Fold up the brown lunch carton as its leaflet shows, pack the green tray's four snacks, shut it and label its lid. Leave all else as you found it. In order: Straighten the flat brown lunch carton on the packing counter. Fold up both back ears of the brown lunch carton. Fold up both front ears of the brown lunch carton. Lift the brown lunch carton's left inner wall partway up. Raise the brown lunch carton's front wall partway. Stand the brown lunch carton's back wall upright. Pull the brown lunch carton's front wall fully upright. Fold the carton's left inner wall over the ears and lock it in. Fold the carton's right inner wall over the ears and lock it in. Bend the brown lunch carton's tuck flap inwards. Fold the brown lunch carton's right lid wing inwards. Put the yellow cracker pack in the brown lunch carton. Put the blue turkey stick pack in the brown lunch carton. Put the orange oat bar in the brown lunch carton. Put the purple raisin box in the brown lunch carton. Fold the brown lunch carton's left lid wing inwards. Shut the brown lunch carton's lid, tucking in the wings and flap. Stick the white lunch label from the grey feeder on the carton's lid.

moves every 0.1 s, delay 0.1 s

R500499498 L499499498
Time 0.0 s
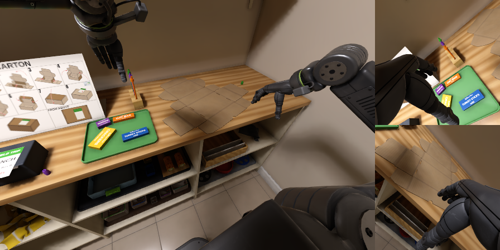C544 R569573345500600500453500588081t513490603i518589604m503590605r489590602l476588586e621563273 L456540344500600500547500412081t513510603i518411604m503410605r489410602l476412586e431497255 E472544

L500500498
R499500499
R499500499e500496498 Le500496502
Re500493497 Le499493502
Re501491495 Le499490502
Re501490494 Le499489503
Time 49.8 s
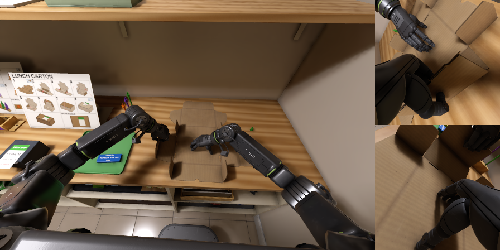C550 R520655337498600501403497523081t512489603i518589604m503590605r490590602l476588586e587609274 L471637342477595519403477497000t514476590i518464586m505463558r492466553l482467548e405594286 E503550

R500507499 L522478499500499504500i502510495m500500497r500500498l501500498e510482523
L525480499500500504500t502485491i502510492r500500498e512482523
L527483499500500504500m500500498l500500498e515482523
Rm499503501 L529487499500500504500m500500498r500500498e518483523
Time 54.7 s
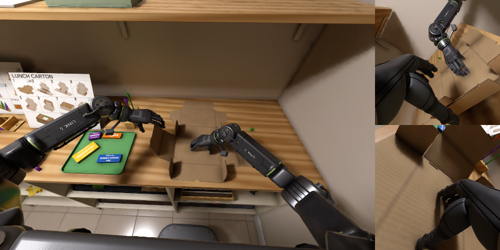C550 R520655337498600501403498524081t513493603i518589604m503590605r490590602l476588586e587609274 L465616342530594515405531497081t513510603i517412604m503415605r488415604l477420590e389579276 E503550

Ll500494497
Ll500494497
Rm501494501 Ll499496498
hold
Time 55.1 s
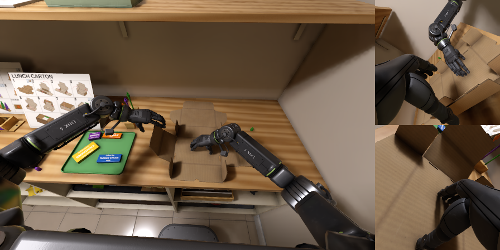C550 R520655337498600501403497524081t513493603i518589604m504590605r490590602l476588586e587609274 L465616342530594515405531497081t513511603i518411604m503411606r489410602l477413586e389579276 E503550

hold
hold
Rm501494502
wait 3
L505504490502500502500t500496501i500504501m500504499r500505500l500503502
Rm502493503 L511510481503501505500t500490501i500510501m500510499r500511500l501507504
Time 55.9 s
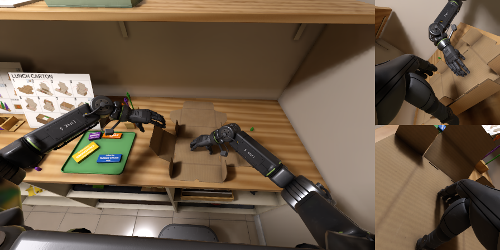C550 R520655337498600501403498524081t513492603i518589604m503590605r490590602l476588586e587609274 L466616341530594516405530497081t513510603i518412604m503411606r489411602l476413586e388579276 E503550

L514514474504501507500t500489501i500512501m500511500r500512500l501509504
L515514473504501507500t500487500i500512500m500513500r500512500l501509504
L515514473505502507500t500488500i500511500m500513500r500512500l500508503
Rt499501500 L515514473505502507500t500488500i500511500m500512500r500512500l500510502
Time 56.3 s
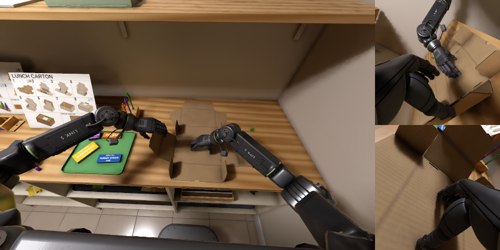C550 R519655337498600501403497524081t513493603i518589604m503590605r490590602l476588586e587609274 L470621333522595521403522500056t513495604i517427605m503427605r489426602l477423591e387578273 E503550

Rm501493502 L515515473504502507500t500487500i500511500m500512500r500512500l500513501
L515515473504501506500t500488500i500512500m500512500r500512500l500511500
L515515473504501506500t500499500i500501500m500501500r500505500
L515515473504502506500t500498500i500500499m500498500
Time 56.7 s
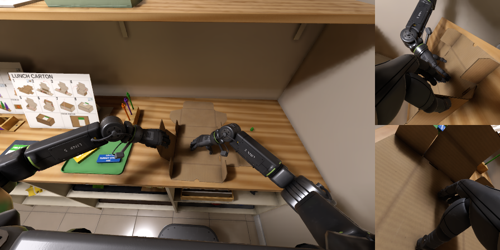C550 R520655337498600501403497524081t513493603i518589604m503590605r490590602l476588586e587609274 L475627323514596526401514502031t512483605i517439606m503440605r489440602l477437592e386579272 E503550

L515514473504502507500t501490498i500503499m500500499r500499500
L515514473504502507500t501483496i500510498m500507499r500502500l500503500
L515514473505501507500t500499500i500501500m500502500l500501500
L515515473504501506500t500504501i500499501m500501501l500502500
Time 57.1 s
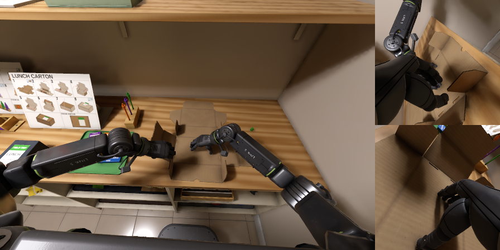C550 R519655337498600501403497524081t513493603i518589604m503590605r490590602l476588586e587609274 L480632314507595530400505505018t513473602i517444604m503441604r489441602l477439592e388583272 E503550

L512516478504501505500t500501501i500499501
L509517484503501504500t500502501i500500501m500502501
L505517491t500498500i500501500m500501500e505509500
L503516495t499502501i500501500m500502500
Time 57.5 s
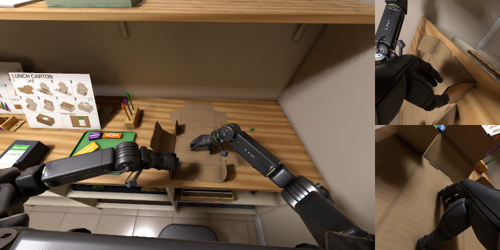C550 R519655337498600501403497524081t513493603i518589604m503590605r490590602l476588586e586609274 L483638308502594534400500506024t513478604i517441606m503441606r489441602l477440592e390589271 E503550

L501515499
L500515499
L500514500t500501500
L500514500
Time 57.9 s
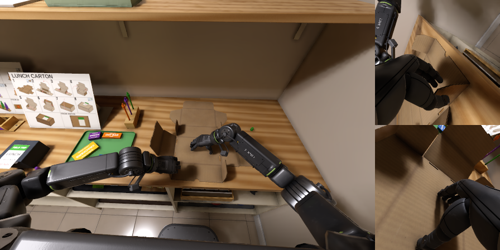C550 R519655337498600501403497524081t513493603i518589604m503590605r490590602l476588586e587609274 L483643307502594534400500506024t512479605i517443605m503442606r489441602l477440592e391590270 E503550

hold
hold
L500501500
hold
hold
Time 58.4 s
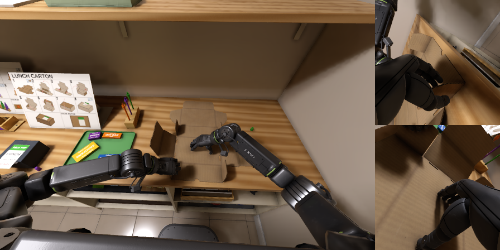C550 R519655337498600501403497524081t513493603i518589604m503590605r490590602l476588586e587609274 L483645307502594534400500506024t512479605i517443605m503442606r489441602l477440592e391591270 E503550

Rt500501500m502493501
hold
hold
L500499500
hold
R501507497499499498500m501492503
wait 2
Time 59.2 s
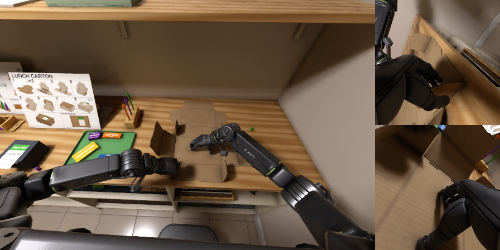C550 R519655337498600501403498523081t513492603i518589604m503590605r490590602l476588586e587609274 L483645307502594534400500506024t512479605i517443605m503442606r489441602l477440592e391591270 E503550

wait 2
Lt500494500i501503500
Lt501491499i501507498
Rm502493502 Lt501491499
Lt501490498i500506498
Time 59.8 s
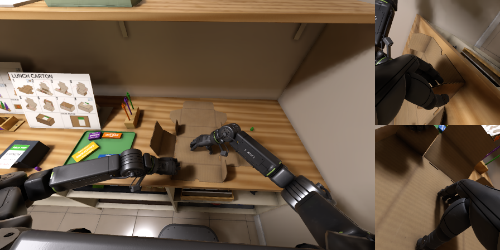C550 R519655337498600501403497523081t513492603i518589604m503590605r490590602l476588586e587609274 L483645308502594534400500506016t513473604i518447604m503442606r489441602l477440592e391591270 E503550

Lt501491499i500505499
Lt501491499i500504499
Lt502492498i499505499
Lt502489496i499505498
